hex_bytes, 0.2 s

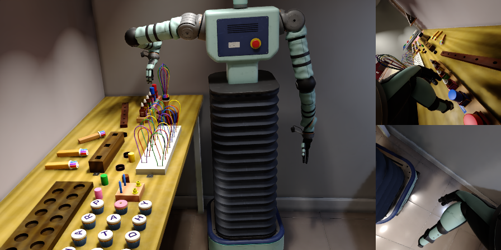R 563 1034 1990, -25 70 -67, 28 72 64, 81, tips 13 -10 103, 18 89 104, 3 90 105. L -245 617 2242, 0 100 0, 16 0 99, 52, tips 13 -7 105, 20 -72 106, 5 -71 105. Base. Camera 1588, -2 37 93, 100 6 0

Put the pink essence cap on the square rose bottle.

8048137F28057FB8050008008008008008008008008008007FE82C8078098008005A8800800800800800800800800800741817840
